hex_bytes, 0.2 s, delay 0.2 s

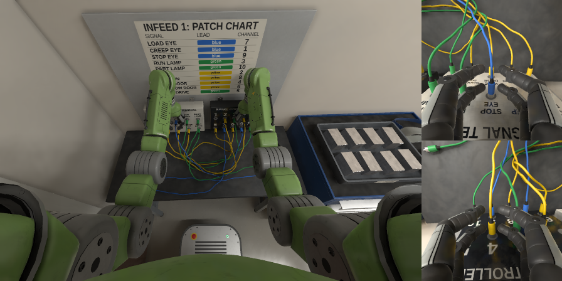R 170 626 505, 0 100 0, -100 0 0, 19, tips 18 -18 147, 18 18 147, -18 18 146, -18 -18 146. L -176 625 489, -1 100 0, -100 0 -5, 20, tips 18 18 147, 18 -18 147, -18 -18 147, -18 18 147. Base. Head 0 57. Camera 801, 0 84 54, 100 0 0

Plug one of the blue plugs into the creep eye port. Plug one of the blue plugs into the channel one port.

8E671483F80380FA37D9F8008008008008008008008008008008008008D591A8487FF8035A3D7F800800800800800800800800800800800800800800800800800
